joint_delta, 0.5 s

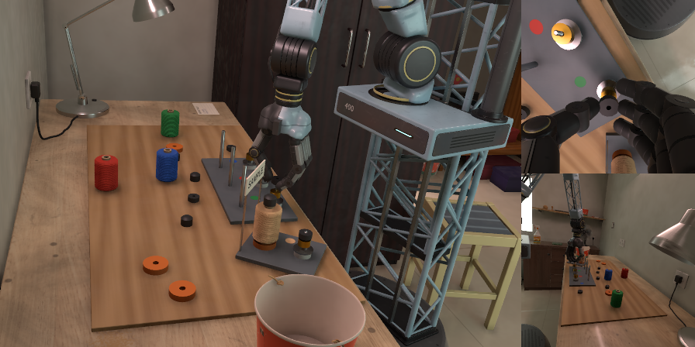R joints 15 24 28 138 -30 23 -89, 478 70 100, 0 -1 -100, -61 79 -1, 22, tips 0 -23 175, 30 18 177, 0 22 178, -30 19 177. Torso joints 527. Camera 1171 1009 623, -52 -75 -41, -85 52 11

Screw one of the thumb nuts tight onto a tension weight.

R484512483500484486516485t500503499i500500500m500495499r500501500
